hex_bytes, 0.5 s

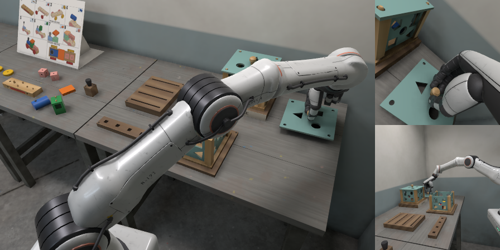R 406 657 780, -1 100 1, 33 0 94, 13, tips 21 50 176, 33 86 178, 9 84 177, -14 58 84, -30 58 75. Base. Camera 711, -2 67 75, 100 3 0

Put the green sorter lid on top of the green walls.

A345035177F9801BA7FFF80E8777BF7F67BA7DE7FC7C87E77F381E7DF7F880D7E6800800800
